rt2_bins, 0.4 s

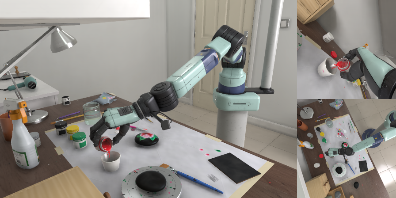R 579 666 76, 57 -2 -82, 69 56 46, 39, tips 15 18 125, 24 73 125, 6 73 125, -10 43 56, -22 41 51. Camera 374 1235 408, 10 -94 -32, -99 -9 -4

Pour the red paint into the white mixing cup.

0 128 131 128 96 113 147 190 128 128 128 128 128 128 128 128 128 128 128 128 128 128 128
